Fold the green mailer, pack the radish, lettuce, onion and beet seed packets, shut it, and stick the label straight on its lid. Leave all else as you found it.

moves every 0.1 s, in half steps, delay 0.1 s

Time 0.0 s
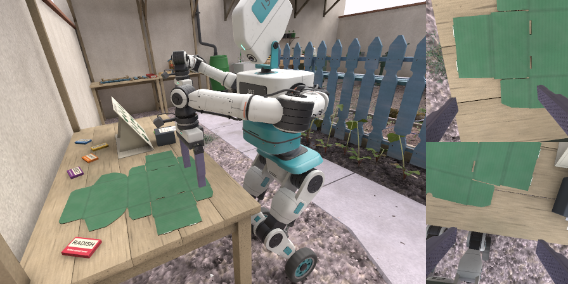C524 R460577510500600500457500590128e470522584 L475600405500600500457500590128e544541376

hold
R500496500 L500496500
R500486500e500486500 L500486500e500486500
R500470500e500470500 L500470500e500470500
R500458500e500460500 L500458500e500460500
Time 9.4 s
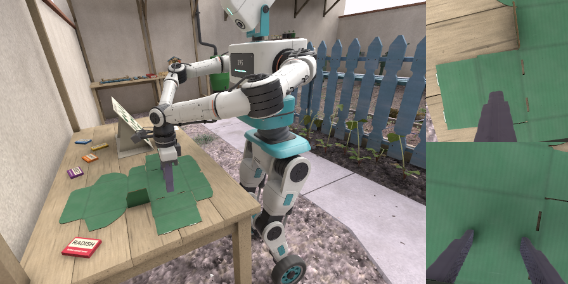C524 R434628457487599495465500594075e451528526 L455612403493600500465498594000e526530371

L595528499500500490500
L587528500501500492500
L559538501
L529550504501500496500
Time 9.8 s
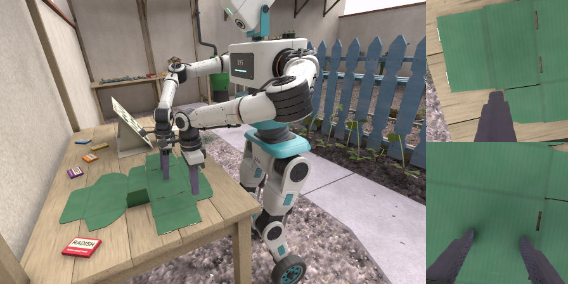C524 R434628457487599495465500594075e451528526 L478619404498600500465500594000e540532364

L507554505
L499550504
L496530501
hold
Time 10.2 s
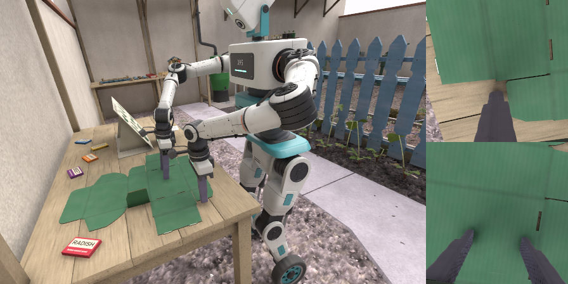C524 R434628457487599495465500594075e451528526 L481628405500600500465500594000e539536365

L494506499
hold
L494506501
L491504507
L488502514
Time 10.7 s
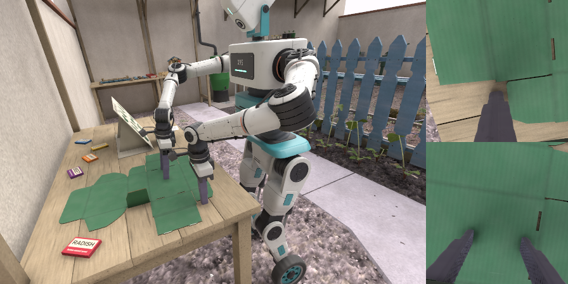C524 R434628457487599495465500594075e451528526 L481629405500600500465500594000e539536365

L490498512
L493492505
L493482507
L492470511
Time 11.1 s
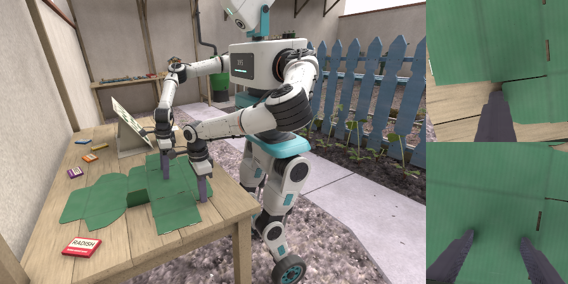C524 R434628457487599495465500594075e451528526 L480627407500600499465501594000e537535365

L489462518
L486460527507500503500
L482464537513502504500
L477468548517502505500
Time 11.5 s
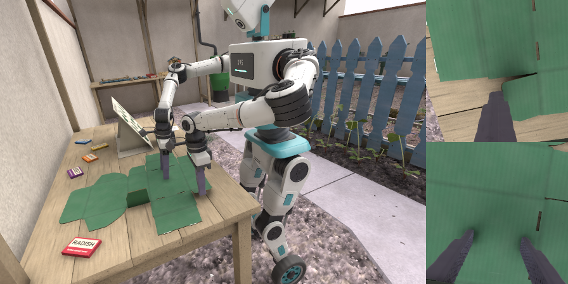C524 R434628457487599495465500594075e451528526 L479620409500600500465500594000e537533365

L473480559519500507500
L472494565524500508500e494504503
L477504556521500507500e491504506
L476512550515500506500e487512508
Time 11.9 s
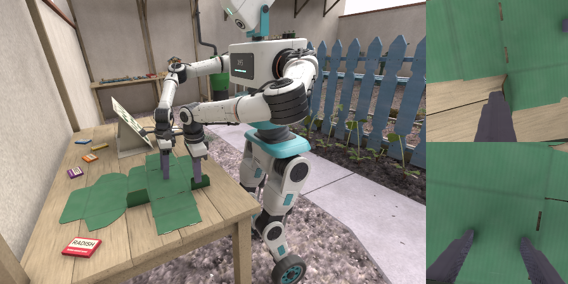C524 R434628457487599495465500594075e451528526 L475614420495599512466487593000e535532366

L477522548509500503500
L479528544
L483534535
L486538527
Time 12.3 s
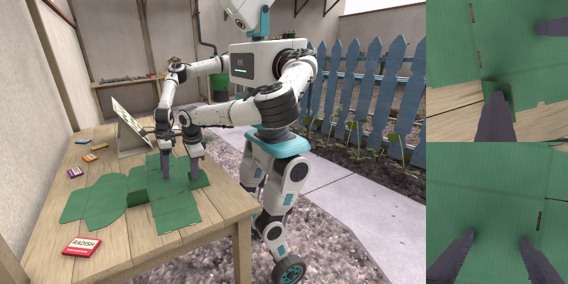C524 R434628457487599495465500594075e451528526 L471618431493598519466480592000e530536369

L490538516
L493534509
L496522503
L496510499
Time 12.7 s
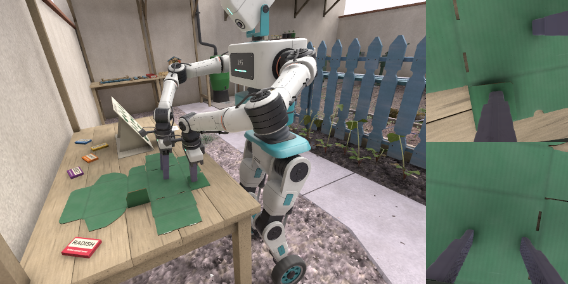C524 R434628457487599495465500594075e451528526 L469625436492598519466479592000e526540372

hold
hold
R495496507502500502497 L501466480493500497500
R484460515502500502480 L504428461487500494510
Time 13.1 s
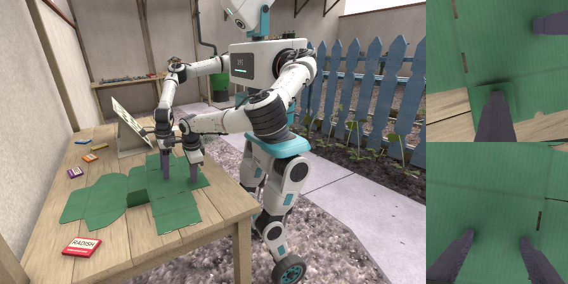C524 R434628457487599495465500594076e451527527 L469625435493598519466480592000e527539372

R455450534 L497416454481500495509
R433470553500500500470 L485428456477500498532
R419490561 L452458475476500502500
R417496562499500496482 L422490496479500505540
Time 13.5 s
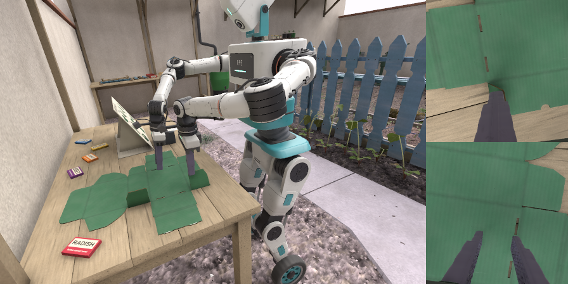C524 R423620465487599496465499594037e449524536 L467609426495600504465494594000e522529373

R419496561 L413518516487500508540
R419496561500500498481 L415536526493500509540
R420500559 L427554528495500507540
R428510554 L443566523497500507540
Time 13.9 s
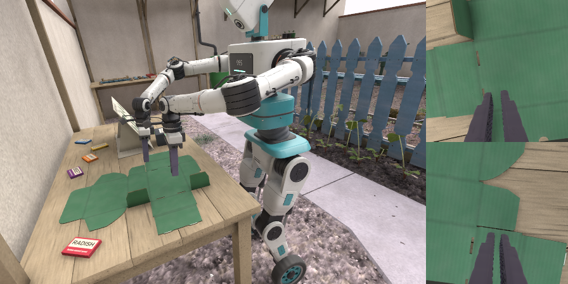C524 R407619477489599496465500594000e448525542 L450612429491599495466501594025e512531382

R456534531502500500500 L468570513499500504533
R485554506 L490568504
R499546496 L500552500
R500526498 L500534502
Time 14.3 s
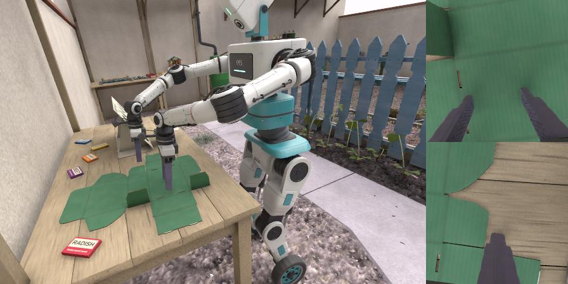C524 R397627485491599497465500594000e449533540 L443627432489599494465502594076e507539391

L502532500
L502542500
L502542500
hold
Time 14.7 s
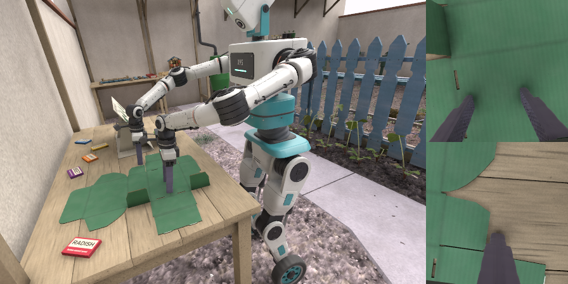C524 R397628485489599497465500594000e449534539 L442628432487599495466500594074e507540391

hold
R493510497500500498500
R493512495499502496500
R494510487
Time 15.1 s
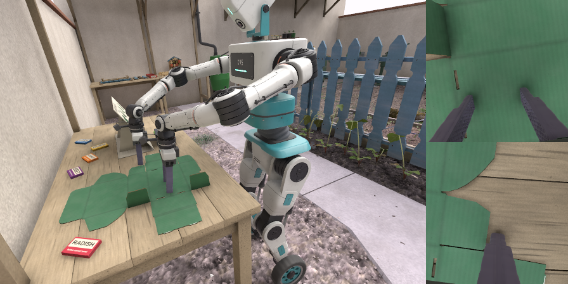C524 R397628485490599497465500594000e450534539 L442628432487599495466500594074e507540391

R499508480
R501506480
R500500486
R500486488
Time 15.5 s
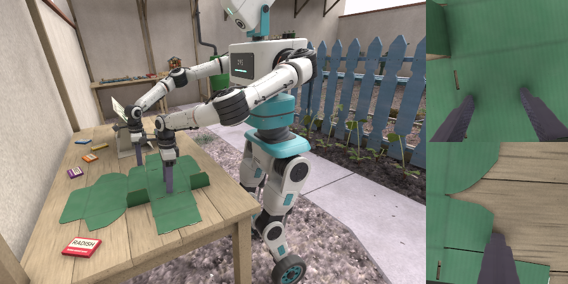C524 R397628483491600497466500594000e450535536 L442628432488599495466500594074e507540391

R501472484
R504464475496498499500
R507462468493498497500
R511464456489498496500e498476500
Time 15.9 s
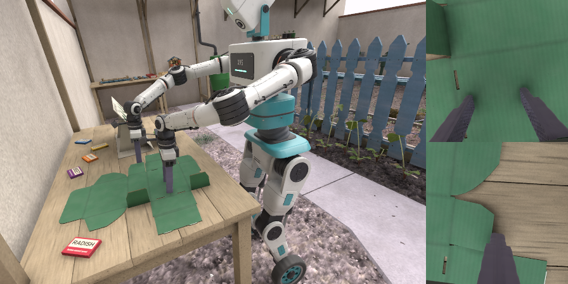C524 R398623482490600497466499594000e449531537 L442628432488599495466500594074e507540391

R516470445485498494500e500480500
R519482438480498491500
R522498434478498489500
R517508441481500493500
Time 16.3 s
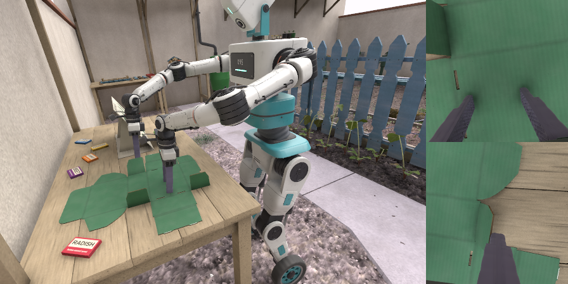C524 R401615472494599488465509593000e449527537 L442628432488599495466500594074e507540391

R518514445485500494500
R516522447
R513530453
R510538462
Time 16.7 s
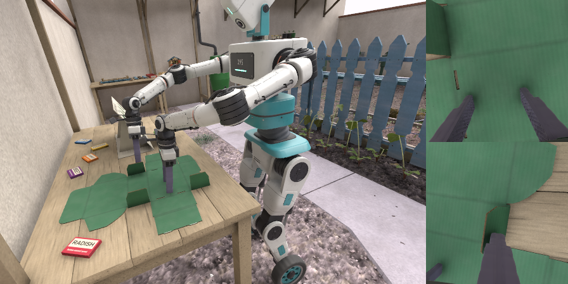C524 R406617460498597477465521591000e450531533 L442628432488599495466500594074e507540391

R505540471
R501540482
R498528490 L502542500
R492484511504500501500
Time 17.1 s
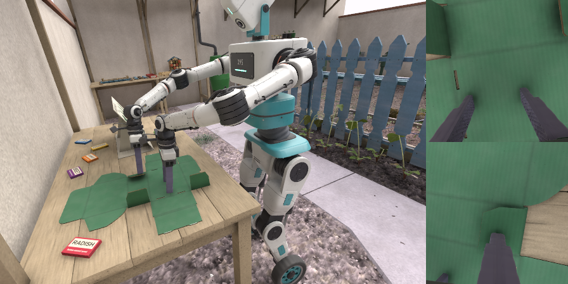C524 R408624454498597477465521591000e453536525 L442628432488599495466500594074e507540391

R483440531511500504500
R476426550515500506500
R478438564517500503500
R499468573516502501500
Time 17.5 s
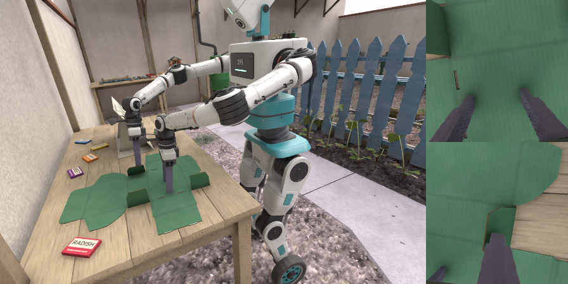C524 R406614460494598484465513593000e450528530 L442628432488599495466500594074e507540391

R530496574512502498500
R554514570508500497500e493472574 Le498520511
R565522565507500495500
R571526562507500493500
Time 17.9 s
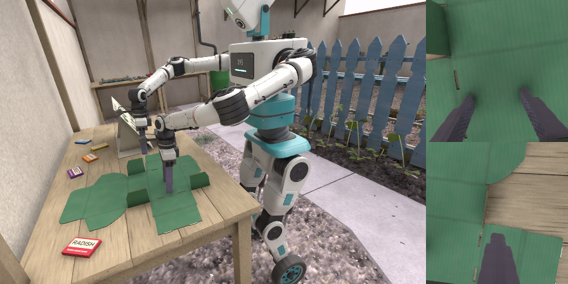C524 R411610476493599492465505594000e448520545 L442628432488599495466500594074e507540391

R573526561505500493500
R573528561505500493500
R572526559505500493500
R570526560505500493500e510494551
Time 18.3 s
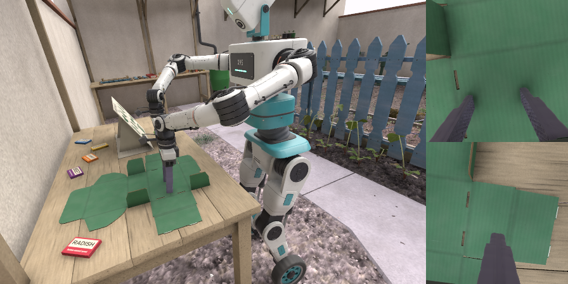C524 R430615492497600497466502594000e449518562 L442628432488599495466500594074e507540391

R566528556505500493500e511496543 Le496512511
R548538537
R525550516
R509554503
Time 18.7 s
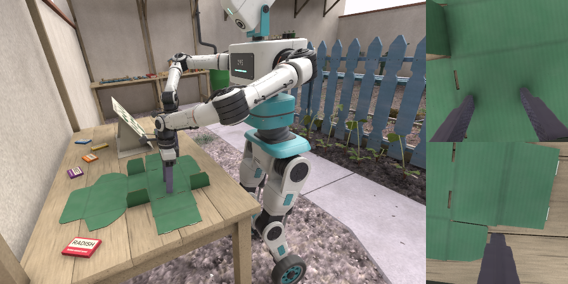C524 R442621502499600499466501594000e451518568 L442628432488599495466500594074e507539391

R499550496502500498500
R497532494
hold
hold
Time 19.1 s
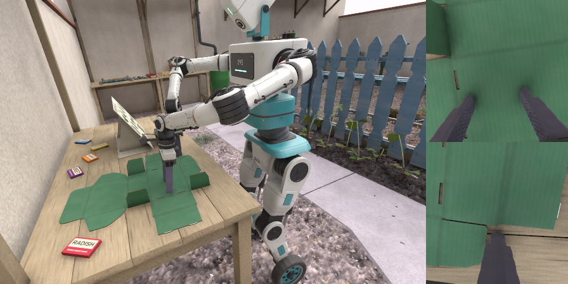C524 R444629502500600500466500594000e450523566 L442628432487599495466500594074e507539391

R498512490
R501510482
R501506480
R501500482498498498500
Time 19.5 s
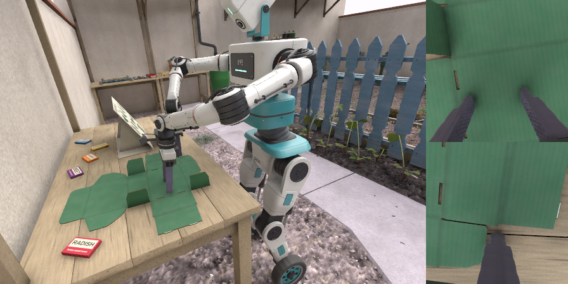C524 R444629502500600501466499594000e450523565 L442628432487599495466500594074e507539391

R500486488
R500472486
R502462477495500497500
R505460471493500497500
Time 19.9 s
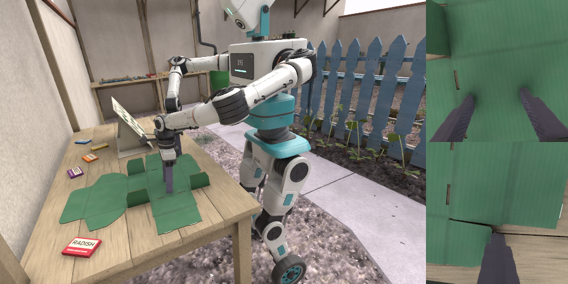C524 R445626500500600501465499594000e450522564 L442628432488599495466500594074e507539391

R512462458489498496500
R516466445485498494500
R520478434478500491500e500496498
R521494428474500490500
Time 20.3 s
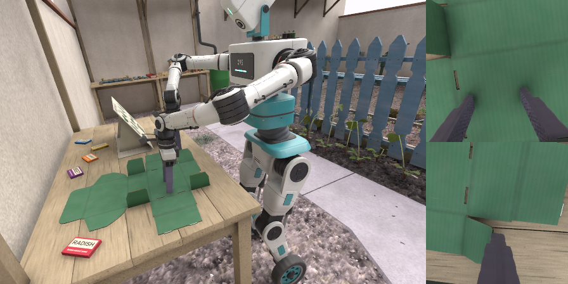C524 R447615492502600494465507594000e450518564 L442628432487599495466500594074e507539391

R517506441480500491500
R516512445485500494500
R516522447491500497500
R513528453
